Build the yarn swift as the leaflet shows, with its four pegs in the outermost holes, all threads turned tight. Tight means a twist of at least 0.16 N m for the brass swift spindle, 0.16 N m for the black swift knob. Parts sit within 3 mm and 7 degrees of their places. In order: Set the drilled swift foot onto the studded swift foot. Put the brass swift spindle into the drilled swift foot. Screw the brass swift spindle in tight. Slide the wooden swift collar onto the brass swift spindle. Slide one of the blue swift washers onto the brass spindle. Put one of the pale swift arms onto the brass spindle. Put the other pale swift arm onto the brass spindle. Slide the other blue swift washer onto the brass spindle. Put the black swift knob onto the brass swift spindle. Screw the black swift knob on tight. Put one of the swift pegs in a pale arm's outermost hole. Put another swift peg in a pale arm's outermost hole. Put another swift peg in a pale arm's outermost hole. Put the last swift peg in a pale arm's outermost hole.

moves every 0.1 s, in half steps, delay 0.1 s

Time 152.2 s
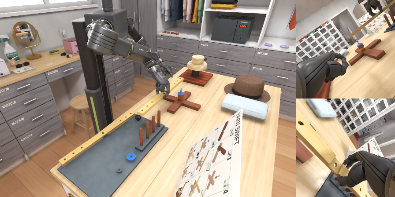C533 R516620438486597480582500443026t513520604i521559605m506559605r491536547l482535543e462542410 L535642535523589461434544561000t528434579i524408602m504467554r492468549l482468546e482603636

R588506610504498498500e635476596
R585510608e621484603
R581516603504500498500e608484609
R573520593e589496604
R555522570e563504579
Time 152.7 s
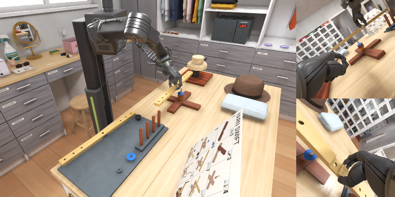C533 R537623463487597482582501443026t513520604i521559605m506559605r491536547l482535543e491537430 L535642535523589461434544561000t528434579i524408602m504467554r492468549l482468546e482603636

R534522544
R516514520
hold
hold
hold
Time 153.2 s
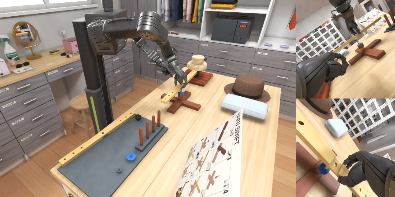C533 R545627473487598483582501443026t513520604i521559605m506559605r491536547l482535543e500538442 L535642535523589461434544561000t528434579i524408602m504467554r492468549l482468546e482603636

R498498499501500498500
hold
Rt504529488i497484495m499487495
hold
hold
hold
